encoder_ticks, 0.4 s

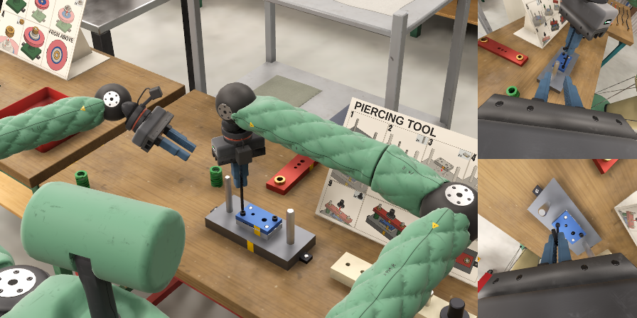R joints 97 15 -83 102 -82 98 37, 660 154 154, -1 -1 -100, 78 -62 0, 5. L joints 83 78 -74 119 -46 53 -49, 659 299 190, 18 -85 -50, -98 -20 0, 26. Torso joints 543. Camera -406 -551 1149, 67 45 -59, 52 -85 -4
3149,2214,1107,3207,1117,3157,2465,5,2988,2938,1211,3403,1526,2648,1491,26,543

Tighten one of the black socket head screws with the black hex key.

3150,2215,1096,3210,1116,3148,2461,0,3015,2940,1178,3403,1532,2642,1484,26,545
